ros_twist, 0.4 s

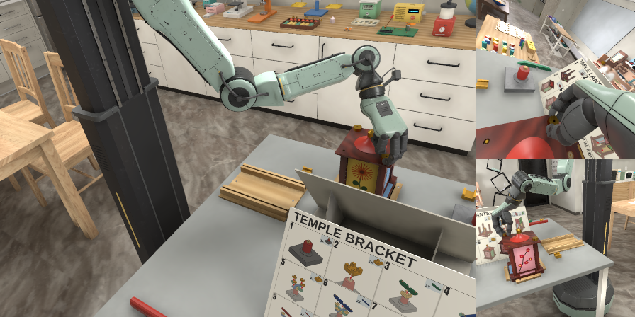R 628 234 199, 1 1 -100, 71 -71 0, 17, tips 21 38 148, 31 74 150, 8 74 150, -14 51 68. Base. Camera 744 -626 824, -47 65 -60, 85 51 -11

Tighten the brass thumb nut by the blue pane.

twist: {linear: {x: 0.002, y: 0.004, z: 0.001}, angular: {x: 0.00, y: -0.01, z: -1.39}}
gripper: {position: 0.002}
thumb: {thumb_x: 0.000, thumb_y: 0.000, thumb_z: 0.000}
index: {index_x: 0.000, index_y: 0.000, index_z: 0.000}
middle: {middle_x: 0.000, middle_y: 0.000, middle_z: 0.000}
ring: {ring_x: 0.000, ring_y: 0.000, ring_z: 0.000}
cmd_vel: {linear: {x: 0.000, y: 0.000}, angular: {z: 0.000}}
